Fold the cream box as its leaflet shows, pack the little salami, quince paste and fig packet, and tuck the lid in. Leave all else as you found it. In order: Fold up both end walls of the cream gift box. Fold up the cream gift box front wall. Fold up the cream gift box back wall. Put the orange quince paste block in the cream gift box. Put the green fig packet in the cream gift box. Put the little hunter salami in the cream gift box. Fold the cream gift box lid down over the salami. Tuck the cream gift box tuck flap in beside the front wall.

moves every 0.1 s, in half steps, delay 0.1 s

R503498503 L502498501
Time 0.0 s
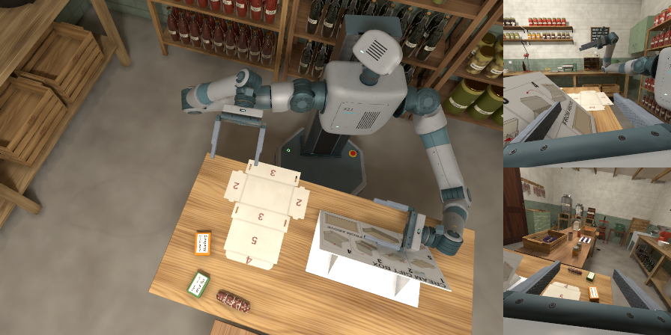C565 R492733363483529406401497516128e450773453 L611783333406507534533487593128e721821367

R503496503 L502496501
R503488503e500490500 L502490501e498492499
R502480501e500482500 L503480503e498482499
R502468501e500472500 L503468503e499470502
R502460504e500464500 L503460503e499462502
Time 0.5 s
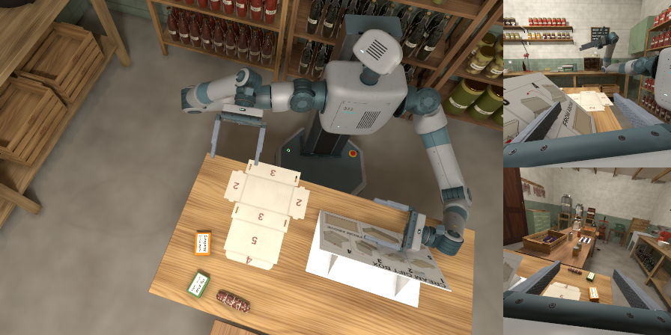C565 R492731363483529406401497516128e450772453 L611782332406507534533486593128e721820367

R502450504e500452500 L502452501e498452499
R503442503e499442502 L502442501e498448496
R502434501e499434504 L502436501e499444494
R503438503e500440503 L503440503e498446496
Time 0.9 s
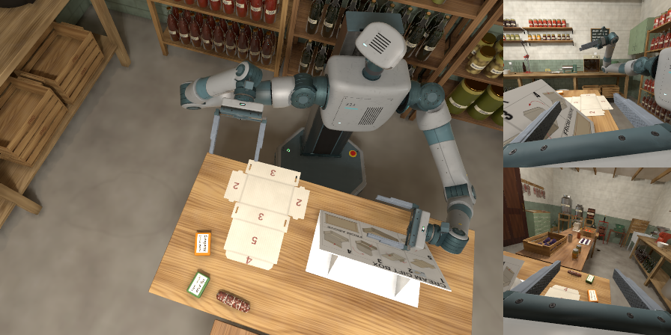C565 R492724363483529406401497516128e450764453 L611774332406507534533486593128e721812367

R503444503e499446502 L502446504e498448499
R503446503e500448500 L503446503e498448499
R503448503e500450500 L502448501e497450500
R503446503e500450500 L502446501e497448500
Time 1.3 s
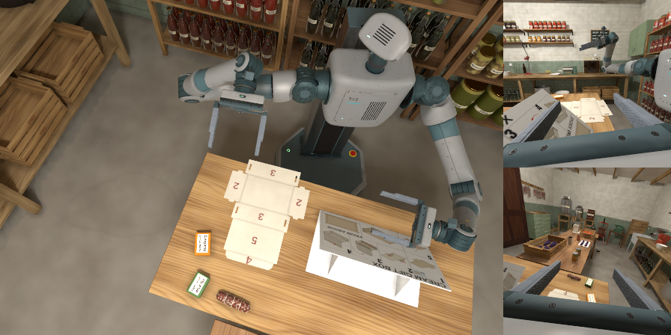C565 R492714363483529406401497516128e450754453 L611764333406507534533486593128e721803366

R503442503e500444500 L502444501e498446499
R502444501e500446500 L503444503e498446499
R502446504e500450500 L503446503e498448499
R502446504e500450500 L503446503e498450499
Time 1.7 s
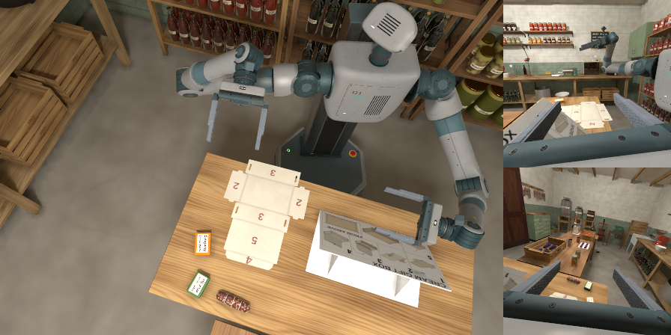C565 R492704363483529406401497516128e450744453 L611755332406507534533486593128e721793366

R503450503e500452500 L502452501e497452500
R502448501e500448500 L502448501e498450499
R503450503e500450500 L502450501e498450499
R503448503e500450500 L503448503e498450499
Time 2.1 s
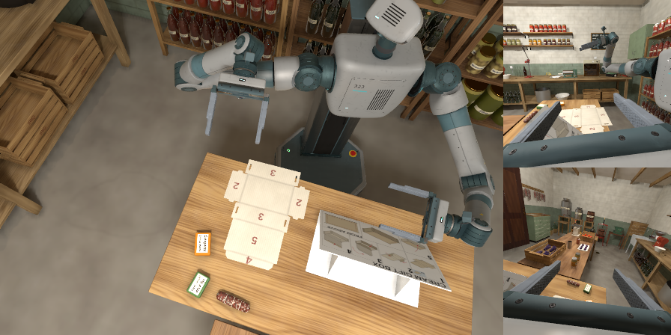C565 R492694363483529406401497516128e450733453 L611745332406507534533486593128e721782366

R503446503e500448500 L502448504e498450499
R503446503e500450500 L503448503e497450500
R503446503e500450500 L503448503e497448500
R503444503e500446500 L503444503e498446499
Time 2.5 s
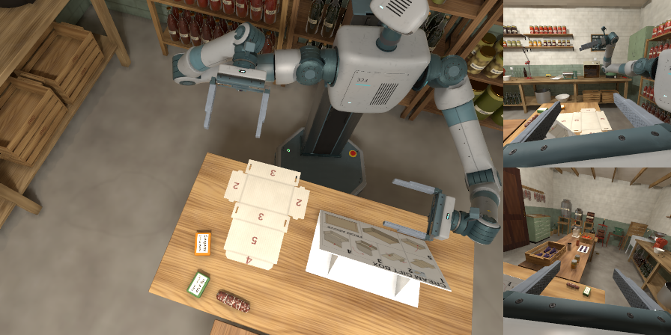C565 R492687363483529406401497516128e450727453 L611737332406507534533486593128e721776366

R503446503e500448500 L503446503e498448499
R502448504e500450500 L502448501e498450499
R502448504e500450500 L502448501e498450499
R503446503e499450502 L502448501e498450499
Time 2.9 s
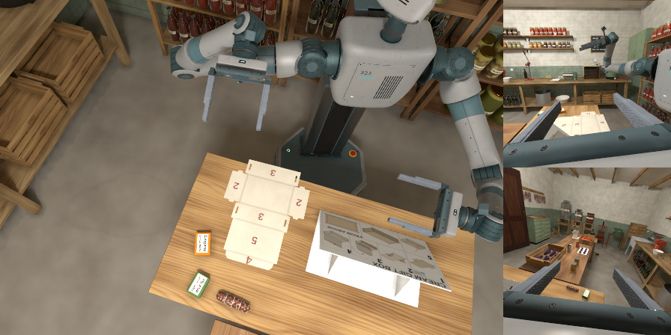C565 R492678363483529406401497516128e450718453 L611728332406507534533486593128e721767366

R503448503e500448500 L502448504e498450499
R503448503e500450500 L503450503e497452500
R503448503e500450500 L503448503e497450500
R503448503e500452500 L503450503e497450500
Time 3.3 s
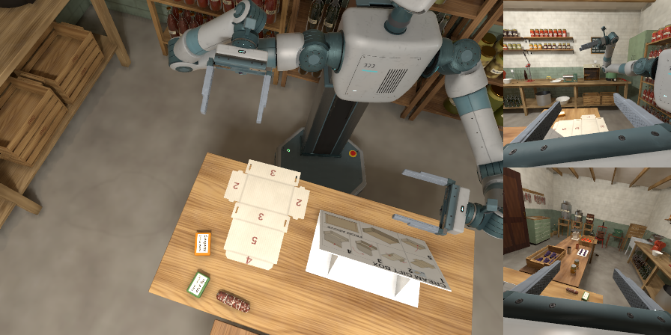C565 R492669363483529406401497516128e450709453 L611720332406507534533486593128e721758366

R503456503e500460497 L503456503e499452502
R502464504e501470496 L502466504e499462504
R503476503 L503476503e499474502
R503486503 L502486501e497486500
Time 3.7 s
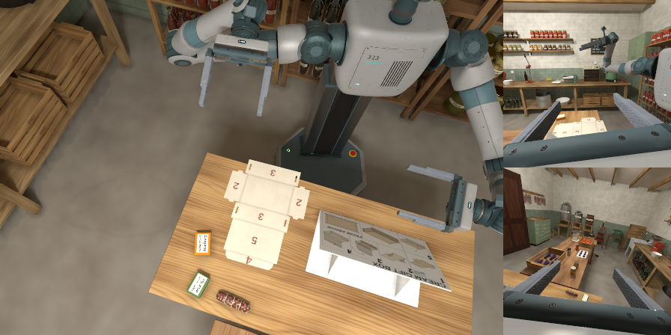C565 R492661363483529406401497516128e450702453 L611712332406507534533487593128e721750367

hold
hold
hold
hold
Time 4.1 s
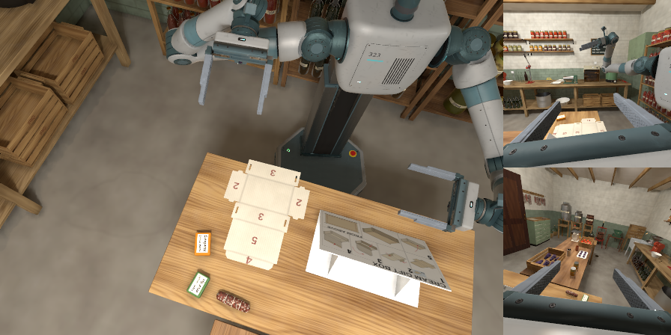C565 R492660363483529406401497516128e450700452 L611711332406507534533486593128e721748367

B499498499
B495492496
B488483492
L497496507 B481473488
B475465484
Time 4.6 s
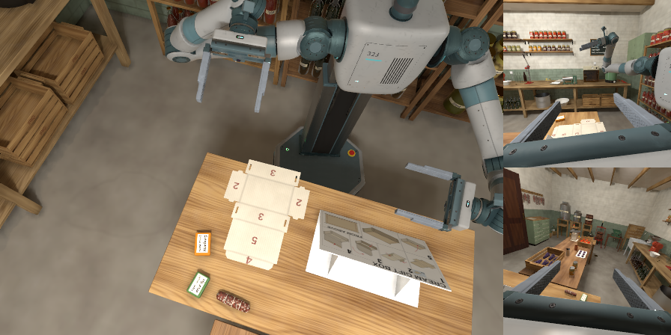C565 R489660366482530406402496518128e446700457 L608711334407507535534486593128e717748368

B469457480
B465451477
B462447475
B460445474
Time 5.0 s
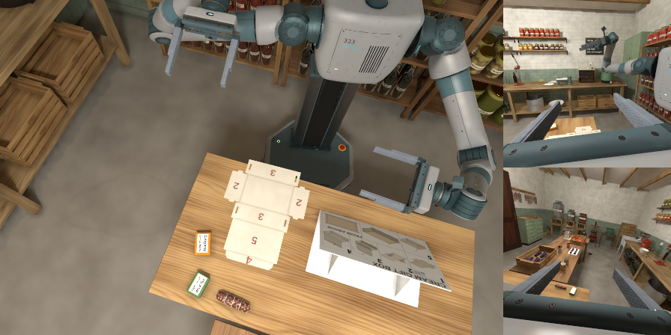C565 R466660387477529407403496523128e430700479 L584710349409507540539487591128e695748376

B459444473
B460445474
B463448475
B466452477
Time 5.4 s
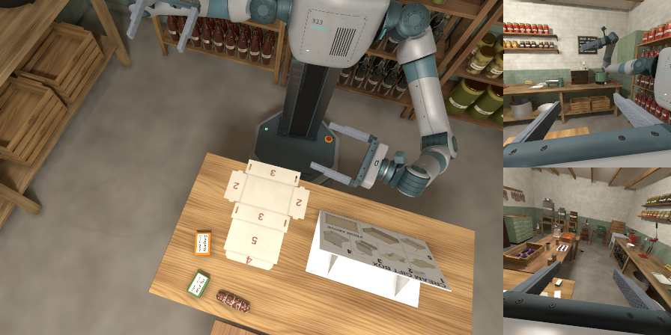C565 R438660418470529409405497530128e409700511 L552710370412507547546486588128e666748388

B470458479
B475466483
R507496499 B482474488
B489483492
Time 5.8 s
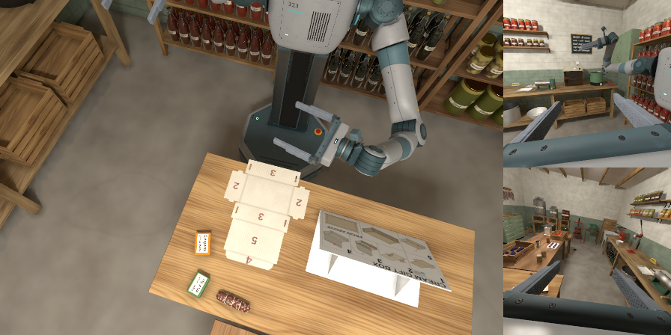C565 R418660443465529411407497536128e395700538 L529710388415507552551486585128e644748400

hold
hold
hold
hold
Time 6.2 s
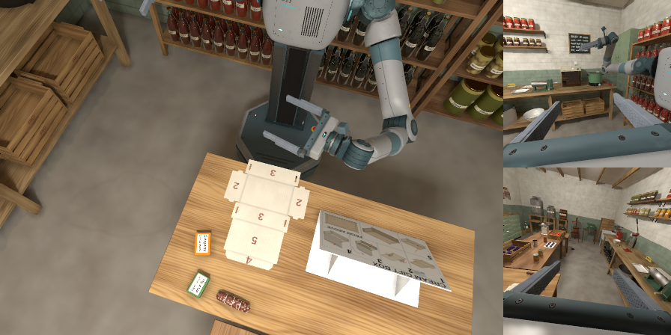C565 R414660448464529412407497537128e392699544 L524710392416507554552486584128e639748402

hold
hold
hold
hold
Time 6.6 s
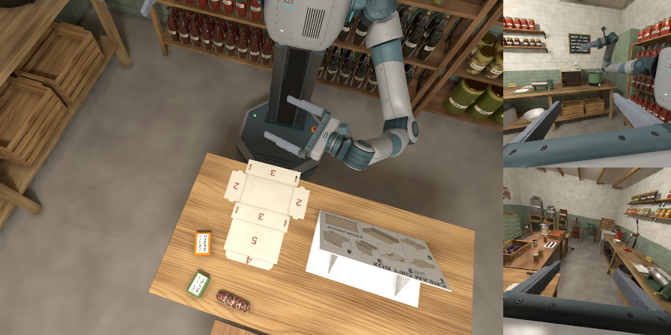C565 R414660448463529412407497537128e392700544 L524710392416507554552487584128e639748402

hold
hold
hold
hold
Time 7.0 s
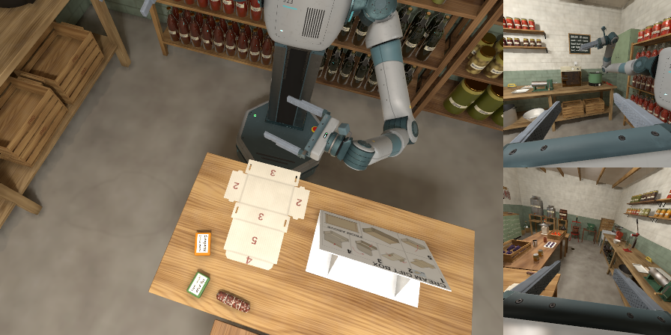C565 R414660448463529412407496537128e392700544 L525710392416507554552486584128e639748402

E502500
E518500
E547501
E582502
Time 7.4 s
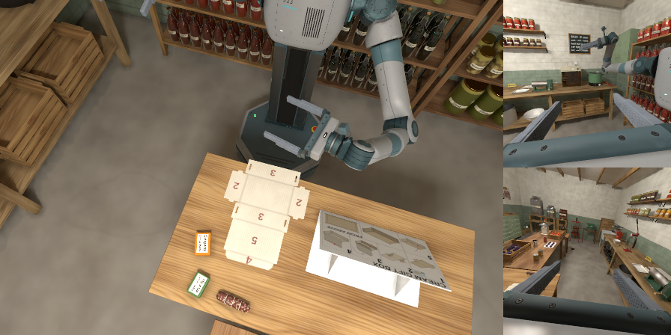C565 R414660448463529412407497537128e392700544 L524710392416507554552486584128e639748402

E611502
E625503
E620502
E596502
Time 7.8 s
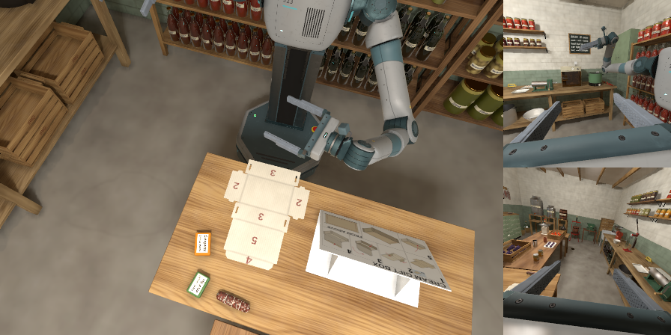C565 R414660448463529412407497537128e392700544 L524710392416507554552486584128e639748402

E561501
hold
hold
hold
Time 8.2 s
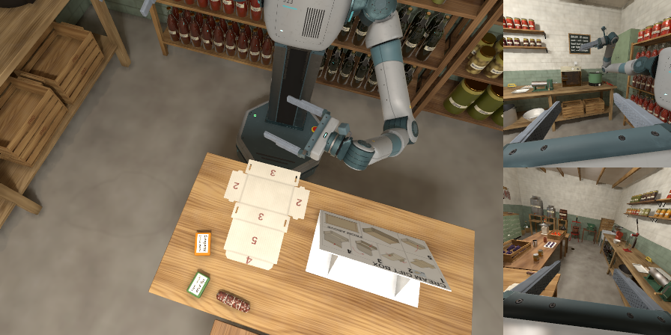C565 R414660448463529412407497537128e392700544 L524710392416507554552486584128e639748402

hold
hold
hold
R494532472503494497482 L517530488498486494500
R486566443508488493465 L531564474497472486494
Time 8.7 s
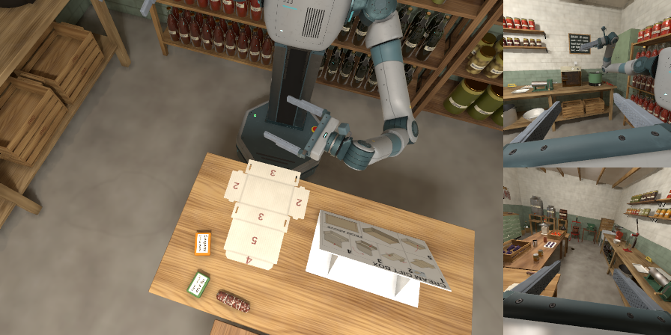C565 R414660448464529412407497537128e392700544 L524710392416507553552486584128e639748402

R480596422511484490500 L543592461496462482500
R481600420512484491484 L546598458495460481483
R488604421510482492500 L548602457495460481500
R491606422508482493484 L550604456495460481478
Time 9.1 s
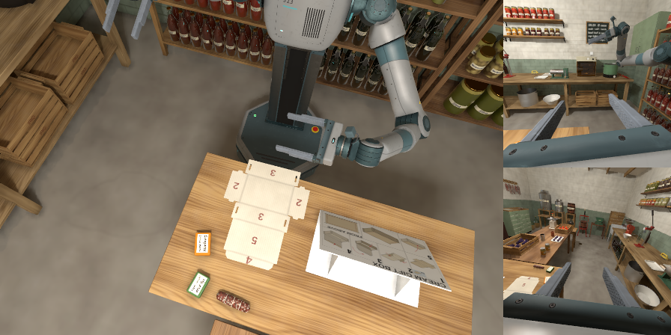C565 R410676434473537411404500529077e393711541 L531726385407518534531484594105e652750409

R498610424508484493500e511556496 L554608455495460481500
R503612427509484495486 L555610452495458481474
R510612428509484495500 L557612452494458479500
R516612432507484495488 L559612453494460479475
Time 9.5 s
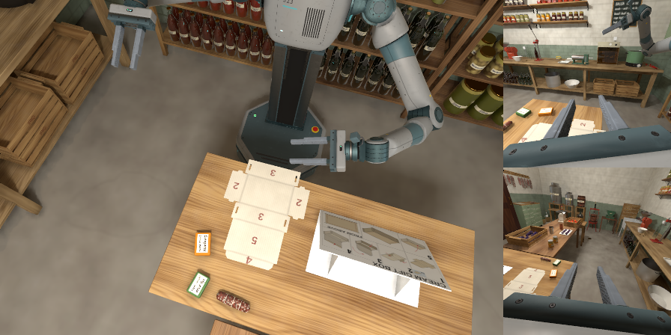C565 R410695421484543411402502519047e395721540 L540745377405529509505485599057e666752418

R521614435507484495500 L559612453495460481500
R528614437506484498490 L559614453495460481480
R535614438506484498500e510536479 L561614452495460481500
R541612443506484498492 L563614451495460481489
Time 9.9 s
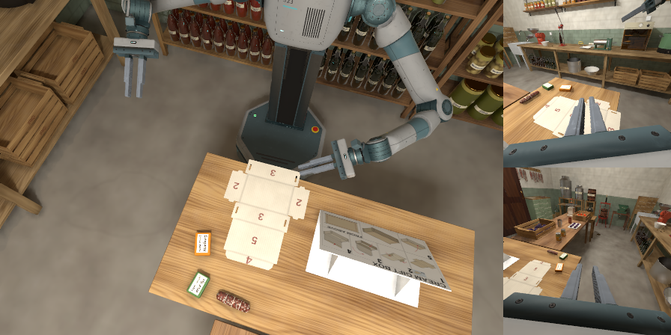C565 R414718407495547412400504508025e397730537 L551768367411542483477489597011e679752429

R546612445506484498500 L563614451495462481500
R551610447506482498493 L562612454496462482500
R556610450504482501500 L561612457496466482500
R562608454504482501500 L556612460496468484500
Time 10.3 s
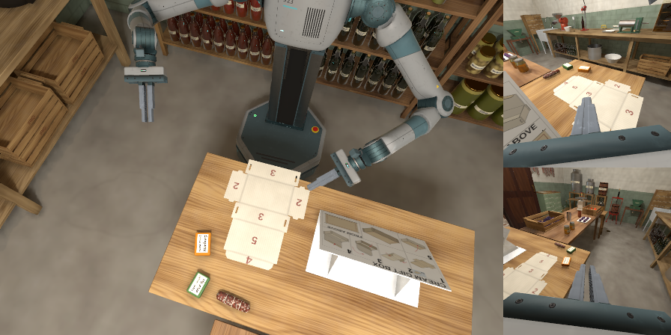C565 R421735399503550413400505499010e399736533 L560785360420549465457494590000e681754435

R568608458504484501500 L545612466495474487500
R573606461503484501490 L530610478497482492500
R578604463503482501500 L515610488498490494500
R583600465503482501500 L503604497
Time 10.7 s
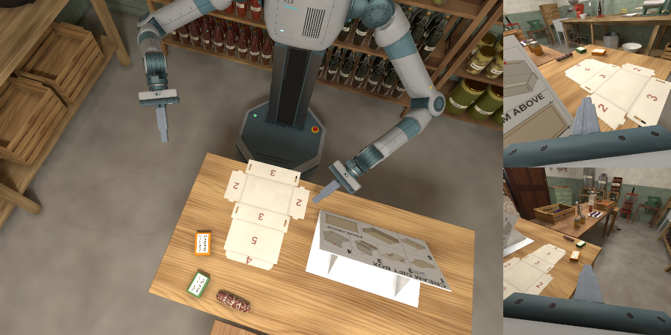C565 R432755391511552415401505490000e405749526 L568805354429554454445499583000e679762442

R587596470503482503500 L499586503
R590594473501482504500 L499560503500498500500
R594592478499480504500 L501530502
R599590481499480503500 L501512504
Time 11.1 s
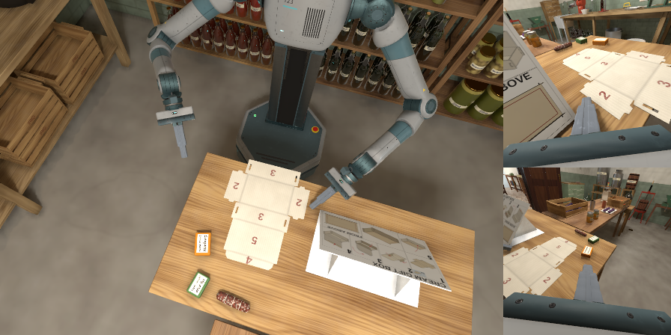C565 R447772385520553418402503479000e413760520 L568819354431554453444500583000e675767444

R602588482501480502500
R602588482501482502500
R599588481501482504500e548544468
R594590483501482504500e547540470
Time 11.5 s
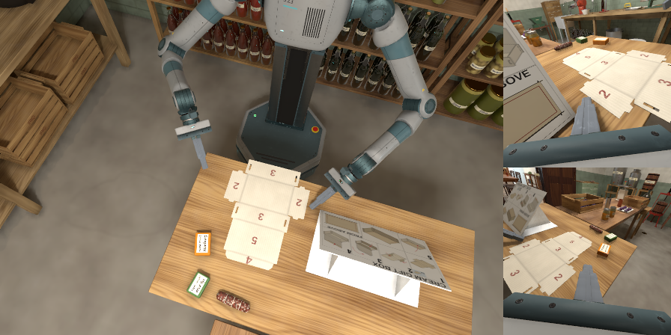C565 R465788381529554421406502467000e422769515 L568820354431554452443500582000e674768445

R578594486499486503500e543536478
R559600491501490502500
R537606497
R521602499
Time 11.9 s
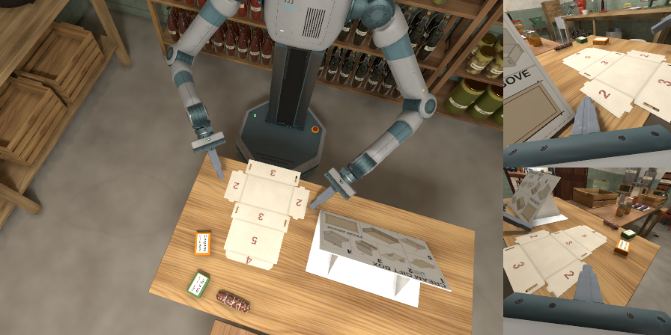C565 R478805379534555423409500460000e430776512 L568820354430554452443500582000e674768445

R509586501
R503560501
R499532503
hold
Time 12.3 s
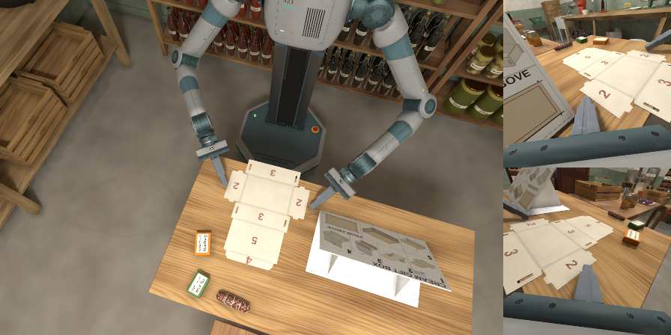C565 R480820379534555423409500459000e435780512 L568820354430554452443500582000e674768445

R499504503500500500500
hold
hold
R502504499 L490502502
R506504498 L482502502
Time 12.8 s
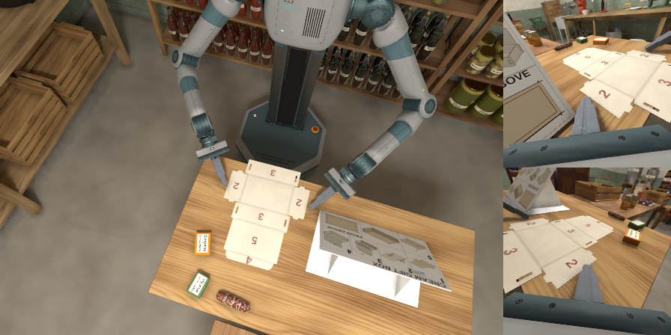C565 R480820379534554423409500459000e435780513 L568820354430554452443500582000e674768445

R511504496 L474502505
R500500500500500500500 L500500500500500500510
R498500501 L499500498500500500505
hold
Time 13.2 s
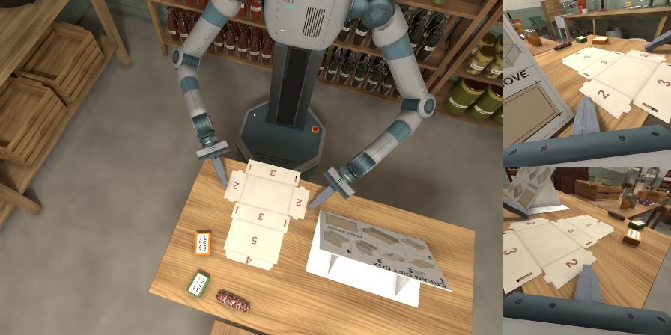C565 R480820379534554423409500459000e436781512 L567820354431554453443500582000e674769445

hold
hold
L497492497
L495488493
L495486493
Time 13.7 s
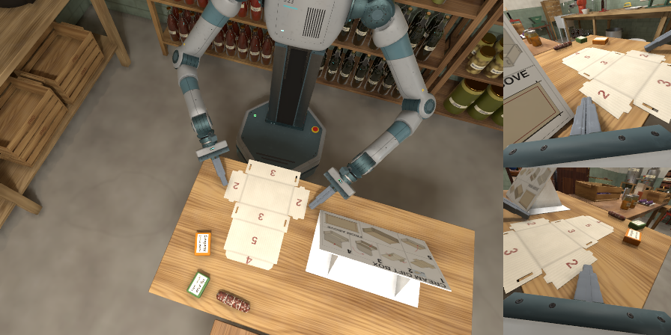C565 R480820379535554423409500459000e435780512 L567820354431554453443500582000e674769445

hold
hold
hold
hold
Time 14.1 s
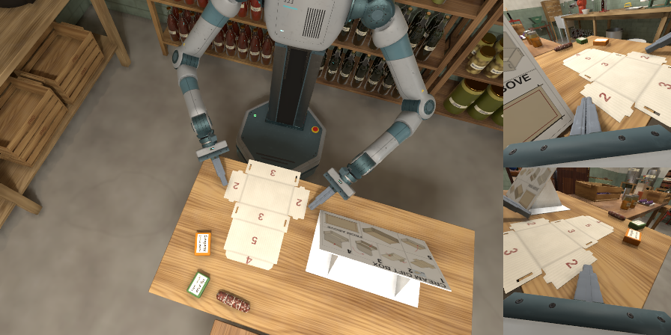C565 R480820378535554423409500459000e435780513 L567818353431554452443500582000e673769444

hold
hold
L499496503
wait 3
L501498502500500500514
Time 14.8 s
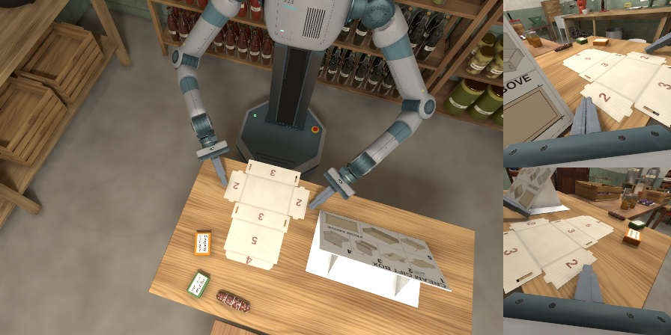C565 R480820378535554423409500459000e435780513 L567818353431554452443500582000e673769444

hold
hold
L499498503
L499498503500500500486
hold
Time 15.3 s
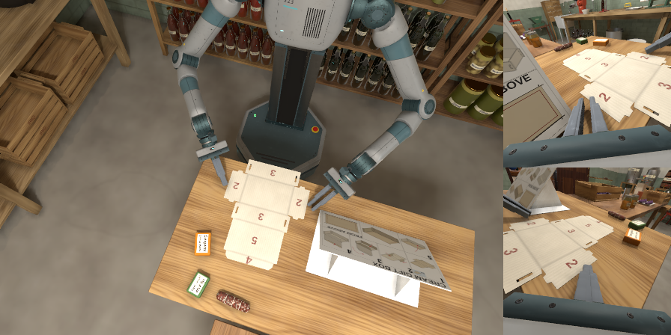C565 R480820378535554423409500459000e435780513 L567818353431554453443500582014e674769444

hold
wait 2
L501502502
L499506503
L499512503
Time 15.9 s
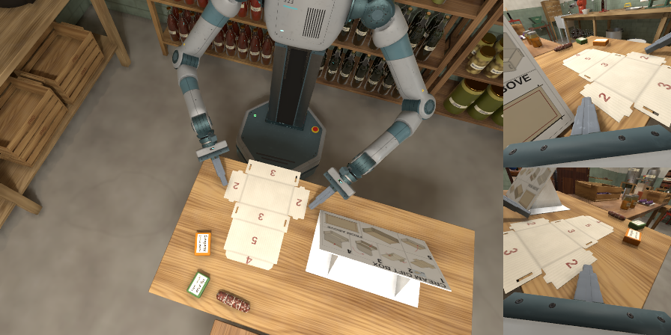C565 R480820378535554423409500459000e435780513 L567818353431554453443500582000e673769444

L497514503
hold
hold
L498504501
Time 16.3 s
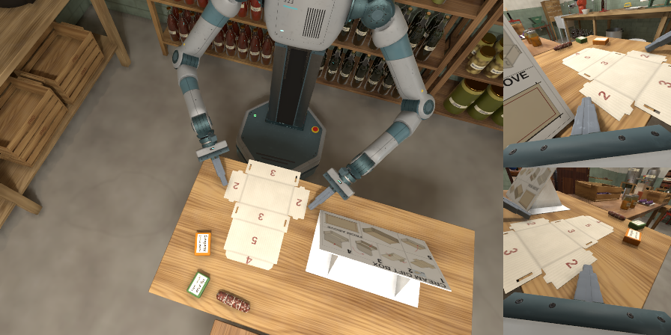C565 R480820378534554423409500459000e435780512 L566820353431554452443500582000e673769444

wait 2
R499502498 L492504503
R501504497 L489502504
R507504495503500501500 L481502507
R512504493 L477502506
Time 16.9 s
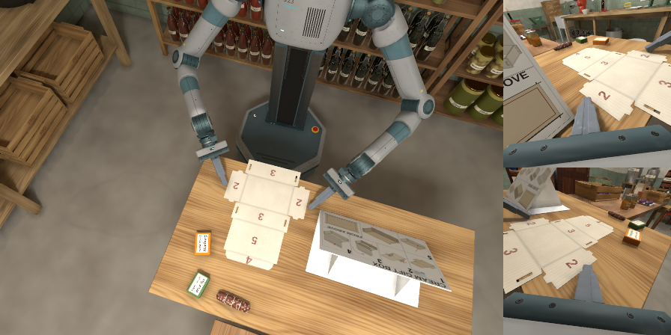C565 R480820378534554423409500459000e435780512 L566820354431554452443500582000e673770444

R512502493 L480498503500502500500
R511498494 L487494500
R509492497 L496490499
R509484497 L496482499
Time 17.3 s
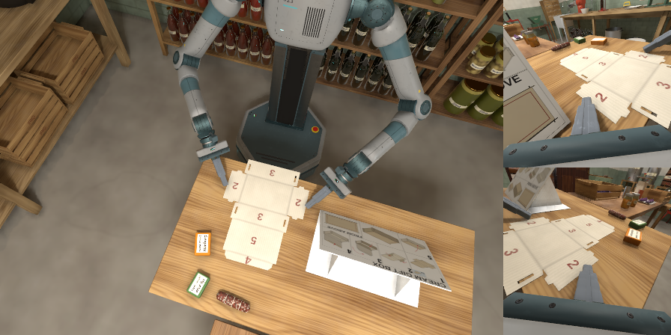C565 R480820378534556424409500459000e436781511 L563820354431555453444500583000e671771444

R511472496497500499500 L494470502
R514460497 L489460506
R520452497 L482454509
R526450495 L476452511
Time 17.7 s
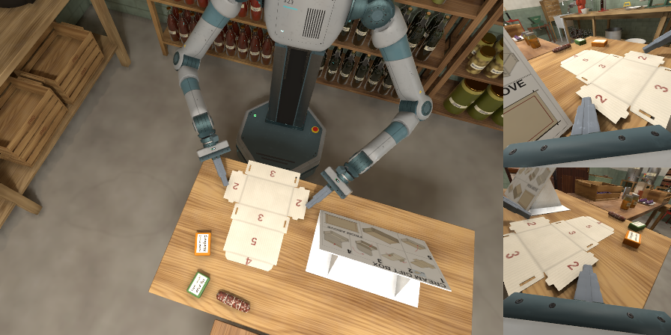C565 R481816377533555424409499459000e436781511 L563816354431555453444500583000e671770444

R533450492 L468454512
R541456489 L462458514
R545462488 L458464513
R546472487 L456474514
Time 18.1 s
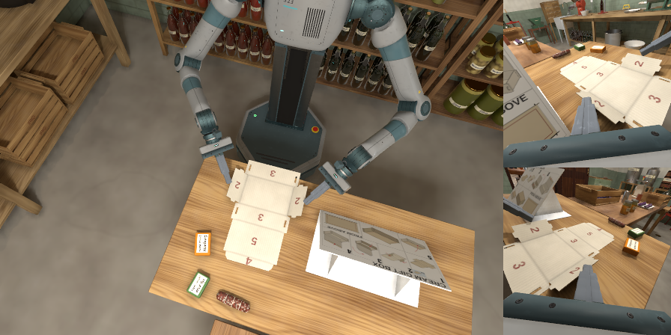C565 R485808376533555424409499460000e438782508 L559808355431555453444501583000e670771443

R545494488 L456494514
R543512489 L458512513
R545526488 L456526514
R551536488 L452532513
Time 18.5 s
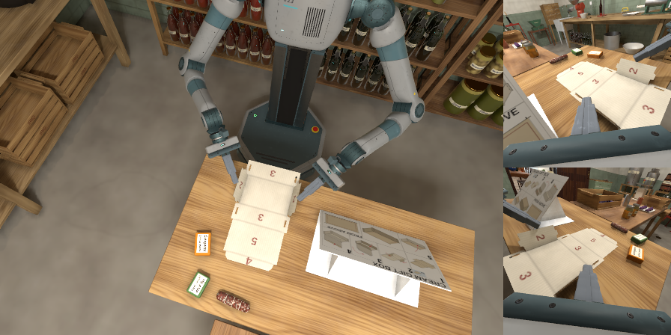C565 R492804374534554423409499460000e442784505 L552805358430554452444501583000e664774443

R554524485 L448524515
R559518487 L445518518e450526503
R558526490 L446526522e451526505
R552534490 L449534519e453524506
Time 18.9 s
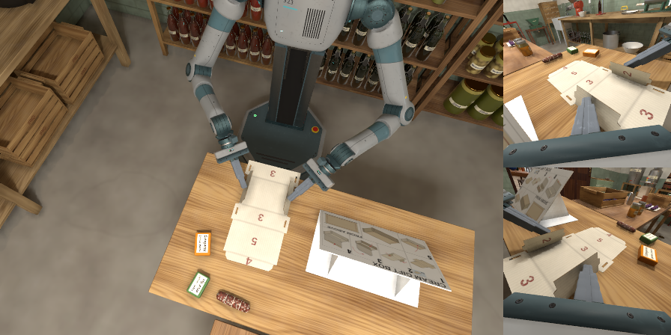C565 R501810371534555424409500459000e450788502 L543810360430554453444500583000e657780444

R535542491 L464542513e463522509
R519542495 L479544508e476516509
R508530499 L491530505e487508505
L497514503e494504500
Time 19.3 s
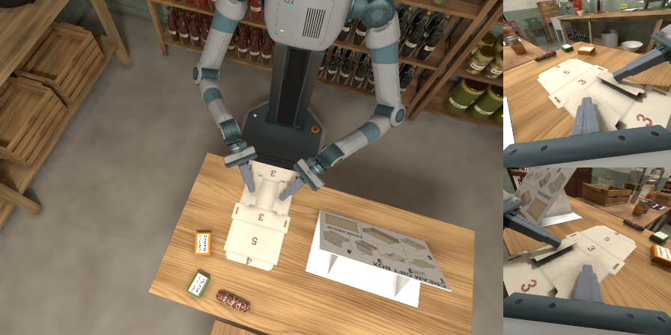C565 R508817370534555424409500459000e457791501 L536817362430554453444500583000e650784446

Le496500499
hold
hold
R493478505 L508476499
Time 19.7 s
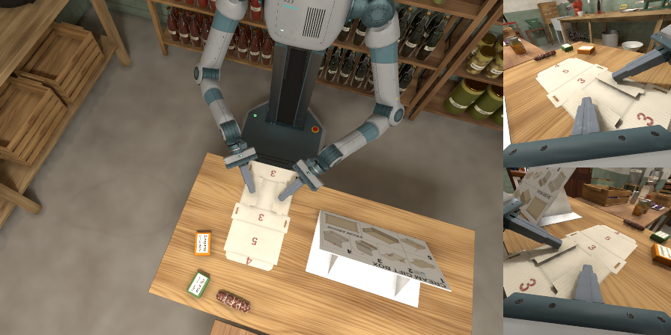C565 R508818370534554423409500459000e458791501 L536818362430554452444500583000e650784447

R480448509 L522446496
R452430515e444476499 L548428487
R430434523 L570432483
R414448527 L586448479
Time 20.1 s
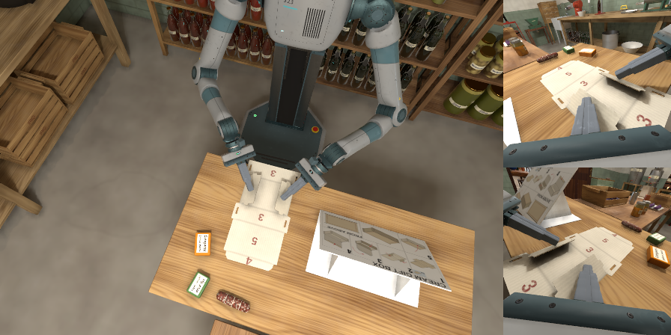C565 R504810371534555423409500459000e450788502 L541810360431554453444500583000e656780444

R418458532500498500500 L584456480502498499510e573448484
R455474559500488500500 L553462489508490493509
R499490592499476498500 L520464501517480488508
R532500618499468498500 L496464512524472483500
